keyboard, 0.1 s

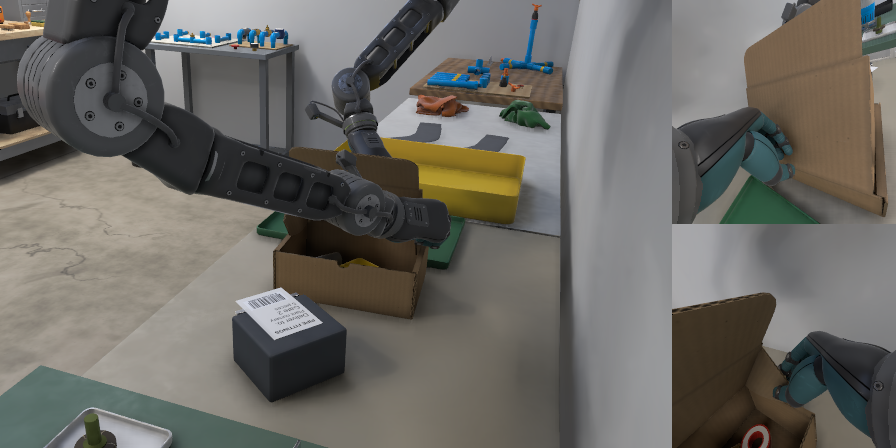R 149 397 872, 11 70 70, 99 -16 1, 4, tips 16 34 124, 24 55 126, 6 51 124, -10 43 56. L 66 411 1010, -4 99 -13, -48 10 87, 13, tips 15 -32 124, 23 -60 125, 6 -61 125, -10 -41 66. Base. Camera 1330, 2 40 91, 100 -4 0

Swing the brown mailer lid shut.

R> a2 r8 s9 z34 thumb 0 -7 1 index 0 9 0 middle 0 6 0 ring 0 -2 3
